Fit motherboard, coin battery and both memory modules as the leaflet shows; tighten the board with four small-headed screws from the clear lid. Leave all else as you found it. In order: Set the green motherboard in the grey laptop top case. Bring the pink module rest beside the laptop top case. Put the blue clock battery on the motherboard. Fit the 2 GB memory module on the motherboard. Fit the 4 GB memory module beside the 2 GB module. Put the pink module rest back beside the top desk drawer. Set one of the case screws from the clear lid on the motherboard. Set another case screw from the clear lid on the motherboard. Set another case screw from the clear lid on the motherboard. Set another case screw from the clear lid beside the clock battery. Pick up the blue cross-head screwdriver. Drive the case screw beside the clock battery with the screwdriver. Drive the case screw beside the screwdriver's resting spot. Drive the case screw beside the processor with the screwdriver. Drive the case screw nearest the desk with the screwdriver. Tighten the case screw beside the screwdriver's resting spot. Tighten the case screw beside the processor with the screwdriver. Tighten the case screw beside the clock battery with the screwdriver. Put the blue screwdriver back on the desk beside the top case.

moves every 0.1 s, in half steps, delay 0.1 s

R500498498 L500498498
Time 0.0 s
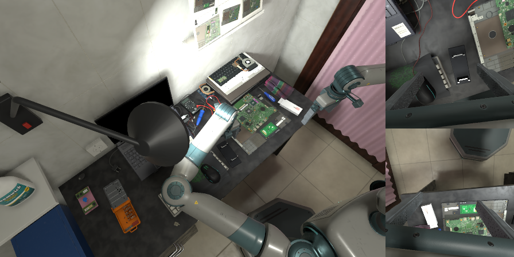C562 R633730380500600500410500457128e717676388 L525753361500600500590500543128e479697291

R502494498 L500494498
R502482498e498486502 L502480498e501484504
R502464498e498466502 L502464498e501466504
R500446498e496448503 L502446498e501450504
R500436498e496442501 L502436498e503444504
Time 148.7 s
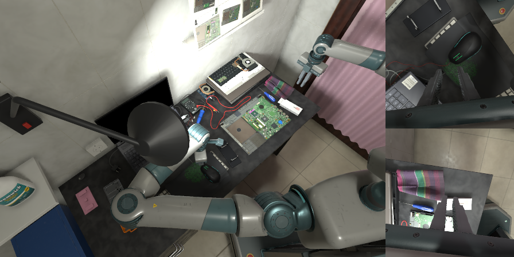C562 R638750444500600500563500422014e706680392 L495755340501600501509501400036e446675274

L358498415498526502500
L358498415498526502500
L360498415498526502500
L360500415498528502500
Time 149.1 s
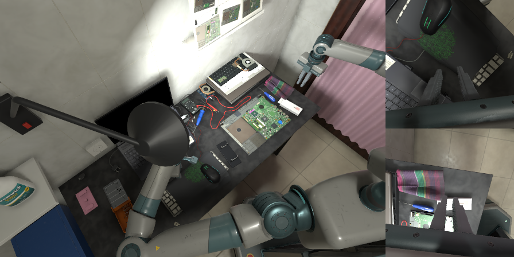C562 R638750444500600500563500422014e706680392 L470755325502600501493501400036e449692244

L358500415499528504500e534542425
L358500417499528504500e530532438
L360506427499526504500e522522460
L362516440498526502500e511510480
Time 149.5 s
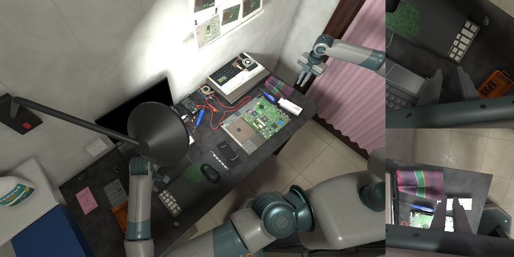C562 R638750444500600500563500422014e706680392 L445755311501600501476502403036e456701228

L365532460498526502500e497494505
L368544478498526502500e486484525
L371554492499526504500e478478540
L376556497499526504500e475478553
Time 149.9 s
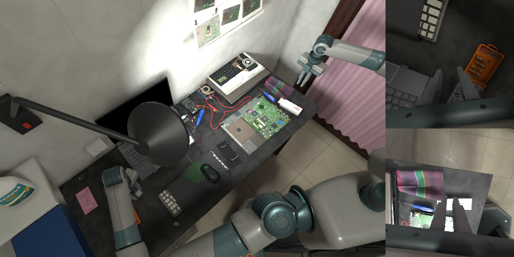C562 R638750444500600500563500422014e706680392 L421762304502600500460501408036e457701226

L390558499501522504500
L413556499501518504500
L443546498
L471532497501506504500
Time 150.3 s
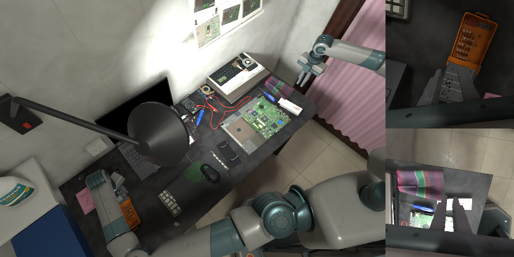C562 R638750444500600500563500422014e706680392 L403773304502600500449501414036e453697235

L487516498
hold
hold
hold
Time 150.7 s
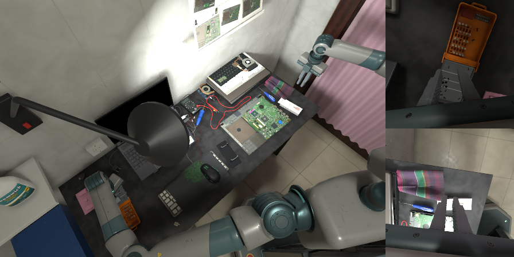C562 R638750444500600500563500422014e706680392 L400776304501600500447501415036e452696237

hold
hold
L504496499
L506496501
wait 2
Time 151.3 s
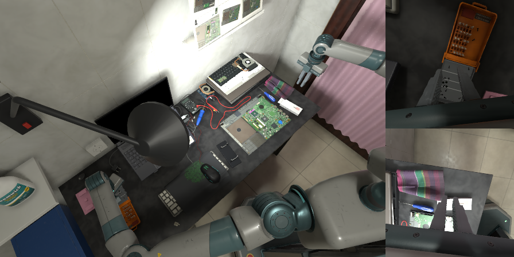C562 R638750444500600500563500422014e706680392 L400776304500600500447500415036e452696237

hold
L500502500500500500486
L498508502500500500473
L496512503
L496512503
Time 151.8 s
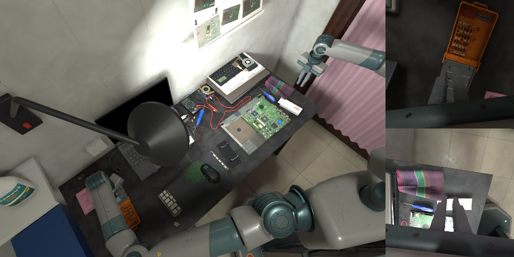C562 R638750444500600500563500422014e706680392 L400777305500600500447500415008e451696238

hold
L500500500
hold
hold
L502504498
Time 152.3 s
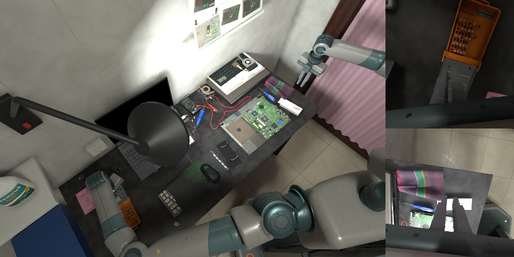C562 R638750444500600500563500422014e706680392 L399779305500600500447500415008e451695239

L502512498e497486507
L502518498500500502500e495480509
L502520498
L502516500
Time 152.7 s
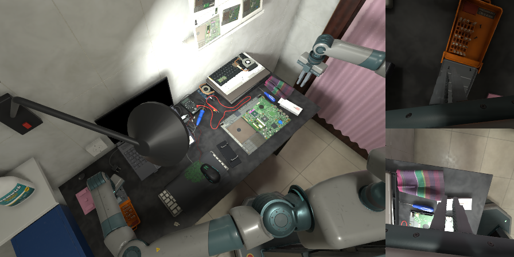C562 R638750444500600500563500422014e706680392 L399781305500600500447500415008e451693240

L502510500
hold
hold
L502500498500500500497
hold
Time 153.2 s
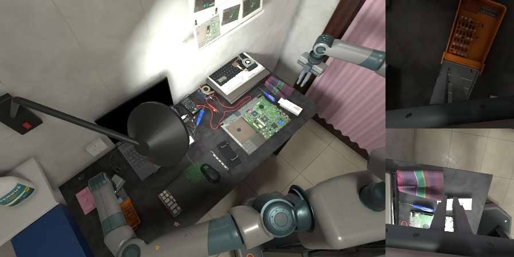C562 R638750444500600500563500422014e706680392 L399783305500600500447500415008e450692240

hold
hold
hold
hold
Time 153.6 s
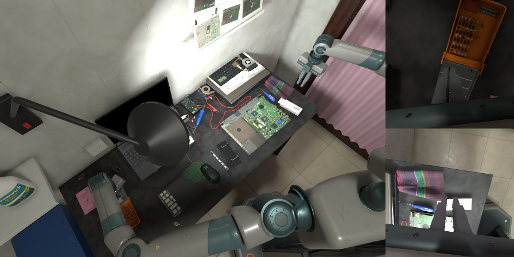C562 R638750444500600500563500422014e706680392 L399783305500600500447500415004e450692241

L502494498
L502486498500498500500
L502476498500492500500
L500468498500482500500
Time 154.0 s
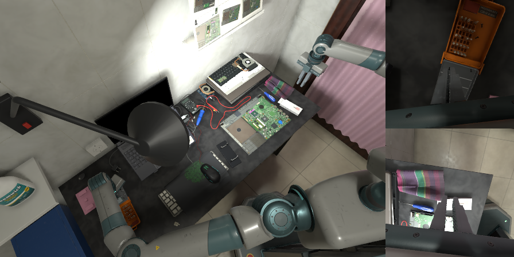C562 R638750444500600500563500422014e706680392 L399782305500600500448500415004e450692240

L498472498500462500500
L494480499500442500500
L492488499500424500500
L487494498498412502500
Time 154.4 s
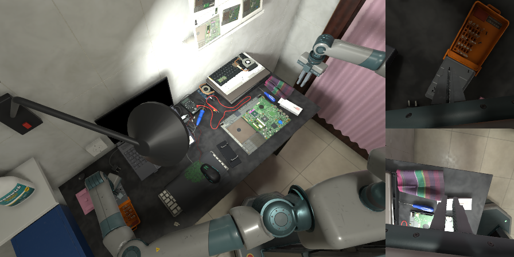C562 R638750444500600500563500422014e706680392 L398778305500600500472500404004e450692240

L487496498498406502500
L487496498500406500500
L489496498500406500500
L489496498500406500500
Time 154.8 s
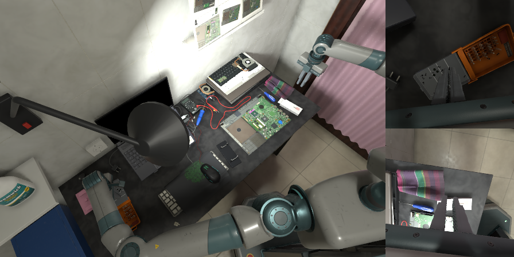C562 R638750444500600500563500422014e706680392 L395778305500600500529500404004e450691242

L489496498500406502500e496498513
L489496498500406502500e496500513
L487496498500406502500e496500515
L487496496500406500500e495498519
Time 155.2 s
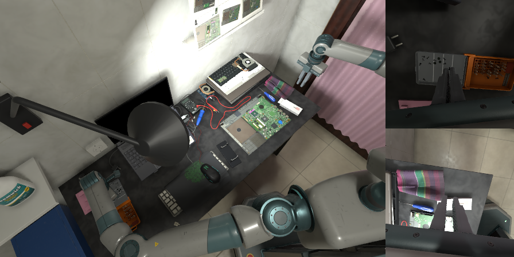C562 R638750444500600500563500422014e706680392 L393778305500600500577500437004e449690243

L489498498500406500500
L489500498500410500500
L491506497500426500500
L493514497500444500500
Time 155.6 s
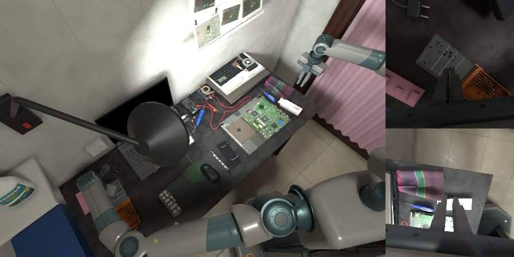C562 R638750444500600500563500422014e706680392 L391778305500600500599500489004e449690245

L498520498500466500500
L500522498
L502516498
L502508500500500500506
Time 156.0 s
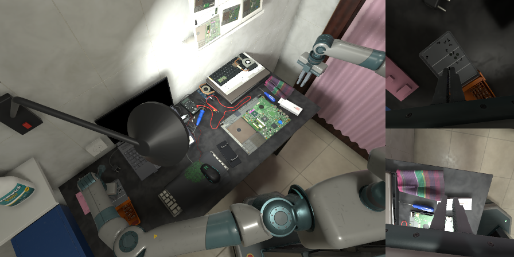C562 R638750444500600500563500422014e706680392 L390782304501600500600499509004e448689248

hold
L504498499
L504498497
hold
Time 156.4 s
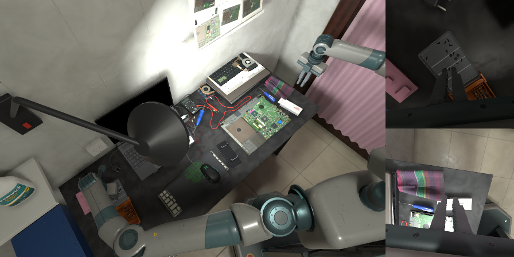C562 R638750444500600500563500422014e706680392 L390783305501600500600499509010e448688249

hold
L502490498
L502482500500500502509
L501470506
L502460510500500500515
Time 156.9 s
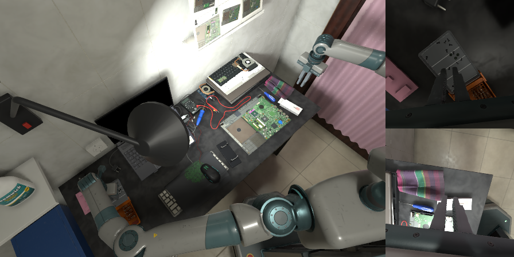C562 R638750444500600500563500422014e706680392 L390782305501600500600499509019e448688248

L501460516
L501468518
L500480512
hold
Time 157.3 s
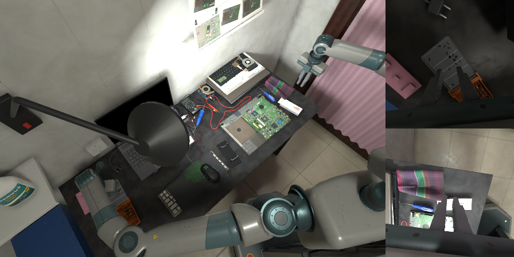C562 R638750444500600500563500422014e706680392 L390776307501600500600499509034e448688249

L502494500
hold
hold
L502498500506500501500
L502498500516502501493
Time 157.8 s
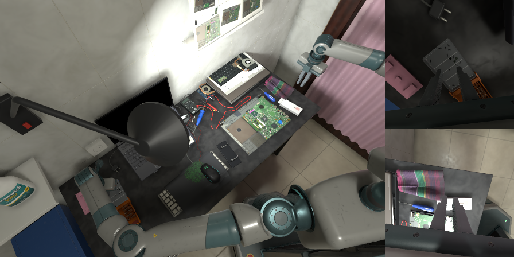C562 R638750444500600500563500422014e706680392 L389775308501600500600499509034e448688250

L502498498530504499500
L504498497542508499493
L504498499553510499500
L502496500557510500494
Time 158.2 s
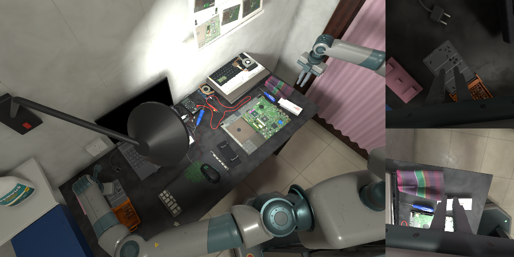C562 R638750444500600500563500422014e706680392 L389775308501599515600498507020e450691241

L502494500559508502500
L502494500559508502495
L504496499555508503500
L502500500551508503500
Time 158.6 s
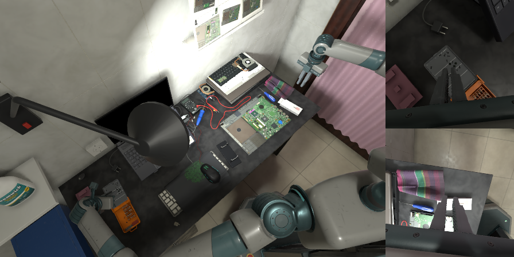C562 R638750444500600500563500422014e706680392 L390775308502588548600497500008e456700227

L502508500539506501500
L502518498527502502500
L502520498
L504516497
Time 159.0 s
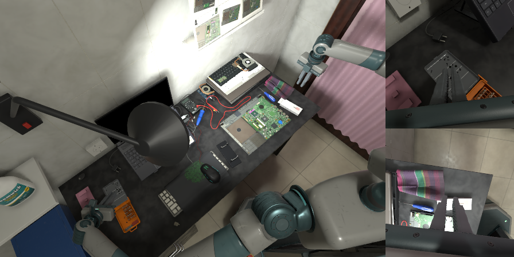C562 R638750444500600500563500422014e706680392 L389777308504573569600499495008e461712223

L504508497
hold
hold
L502498500
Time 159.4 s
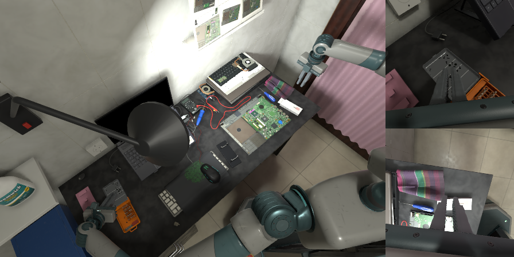C562 R638750444500600500563500422014e706680392 L390779308503571570600500496008e462714223

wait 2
L502500500
L500504500
L500506500502502500500
L500506500
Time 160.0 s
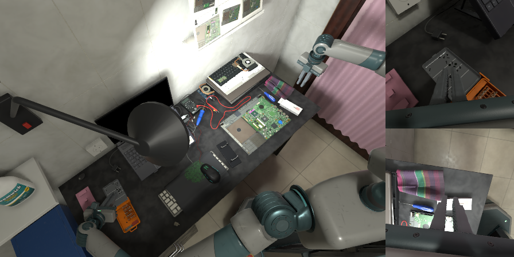C562 R638750444500600500563500422014e706680392 L389780308503571570600500496008e462714223

hold
L502500498500500502500
hold
hold
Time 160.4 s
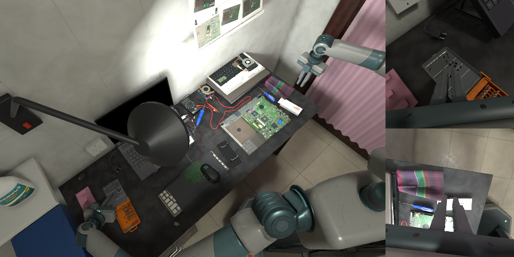C562 R638750444500600500563500422014e706680392 L389781308504571571600500495008e461715224

hold
L504500497500500500497
hold
hold
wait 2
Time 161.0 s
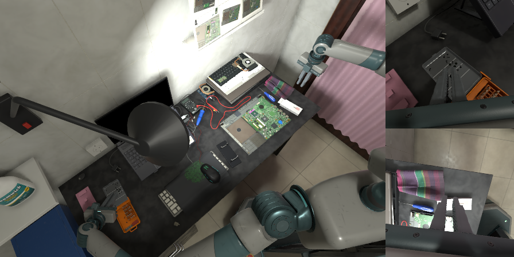C562 R638750444500600500563500422014e706680392 L389781308503570571600500495008e462715224

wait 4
L502500498500500500508
hold
hold
hold
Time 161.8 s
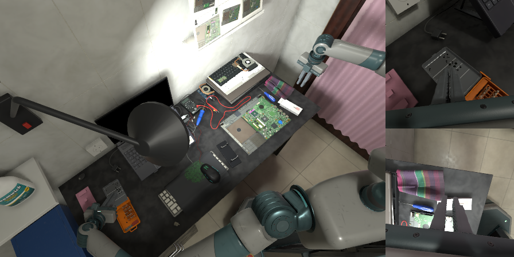C562 R638750444500600500563500422014e706680392 L389781308503570571600500495004e462716224

hold
L502494500
L504486499
L510470498
L522454496
L547442492500500500500
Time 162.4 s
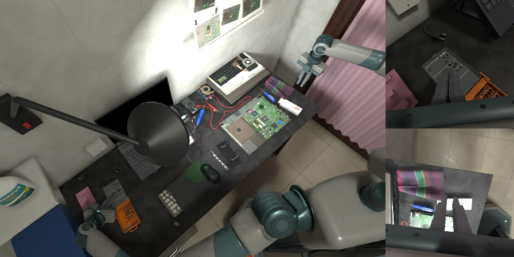C562 R638750444500600500563500422014e706680392 L390779308503570571600500495004e462714223

L573434487
L595428486e549484417
L607428486e551486420
L615436495500506498500e547482431
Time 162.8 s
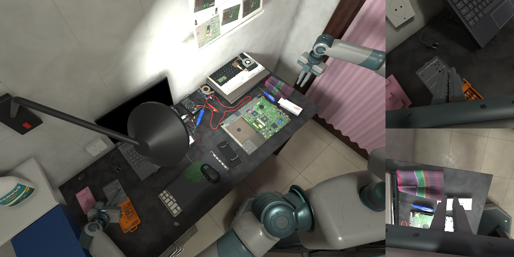C562 R638750444500600500563500422014e706680392 L401769307503571570600501496004e468710210

L619446508500512498500e536482449
L624462527498520498500e521486470
L627476541498526498500
R497500494498500502500 L628486551496530499500
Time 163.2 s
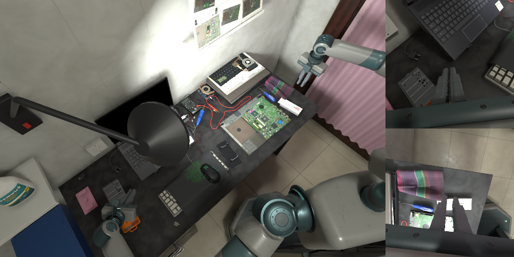C562 R638750444500600500563500422014e706680392 L421759308506572569600501490004e476707199

R490500490497500505500 L631490555498532498500
R478502479495500507500 L631492555497532496500e483494517
R469504473491500510500 L631490555499532496500
R462504466490500514500 L629490557501532496500
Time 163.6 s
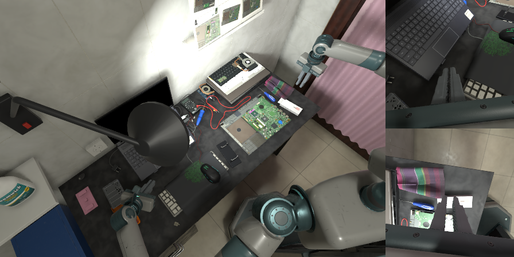C562 R636750443498600498563500422014e706680392 L444757317519573565596500472004e475704200

R459504464488500514500 L631490557502532498500e470494536
R457506465488500514500 L631490557504532497500e465494545
R457506463488500514500 L631486555504532497500e462492549
R457506463489500516500 L629488555505532495500e459490554
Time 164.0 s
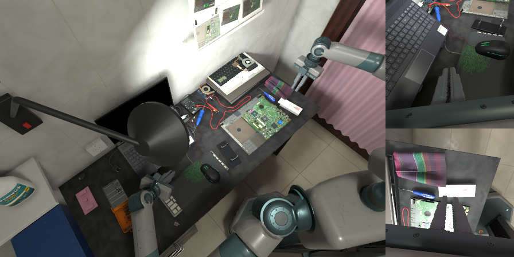C562 R629751437490599492563500422014e705683392 L467756328532573561589499454004e470703205

R457504463489500516500 L629488555505530495500e455490567
R457504463489500516500 L629488555507530495500e452484575
R455504463488500514500 L629486555507530495500e449482584
R455504465488500514500 L629486555509530494500e449478594
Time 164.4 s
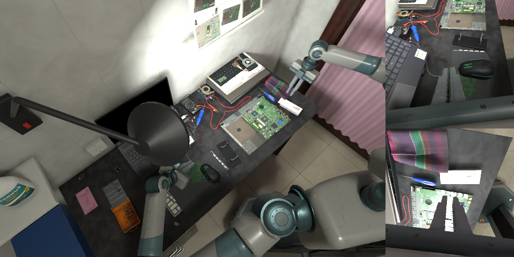C562 R621753430481597485563500422014e704687392 L491754338545570555579498438004e462701216

R457504465488500514500 L627488555509528494500e445456607
R459504464489500516500 L622488560509522494500e444434625
R459504464489500516500 L619490565507518495500e447428643
R459504462487500517500 L616494571
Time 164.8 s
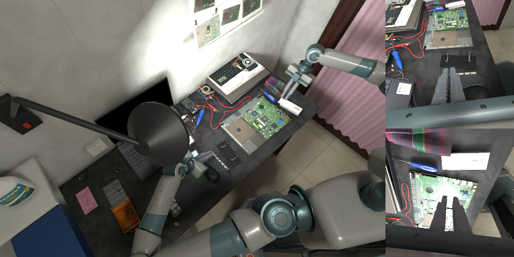C562 R612754424473594478563500422014e703691393 L513752348556566550567499426004e453694234

R457502463489500516500 L611496576
R457502463488500514500 L609496579
R457502463488500514500 L607496579e494474678
R457502465488500514500e486526500 L609496581e508484677
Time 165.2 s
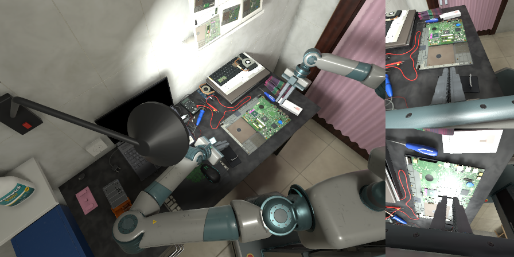C562 R605755418464589471563500422014e702695392 L533752362559565548563499422004e446684262

R457504463489500516500e488526500 L609496581502500500500
R457502465489500516500 L610494583
R459502464489500516500 L608496583
R459502464488500514500 L608496583
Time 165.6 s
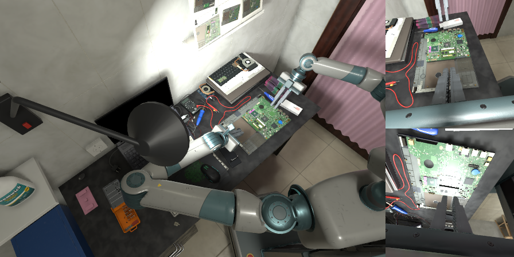C562 R596756412456583465563500422014e700700392 L552752376560565547563499422004e449683293

R459500464492500512500 L606496583
R461500464493500507500 L603496580
R464498466 L596496577e570520622
R469498473 L580496561e561512597
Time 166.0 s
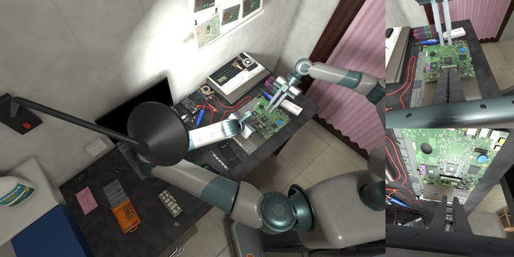C562 R589756406451577460563500422014e697705392 L571752391560565547562499422004e458687319

R478498477 L558496545
R487498486 L532498523
L514498510
hold
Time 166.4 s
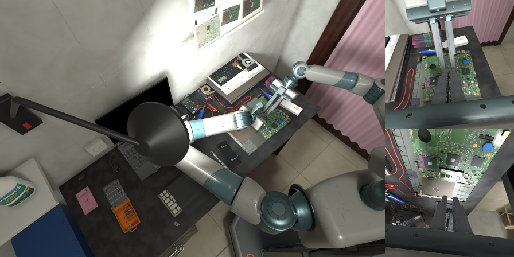C562 R584756402450577459563500422014e695705392 L583751400560564548563500422004e467689333

R500498498
hold
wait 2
R504498499 L500498498
L499500496
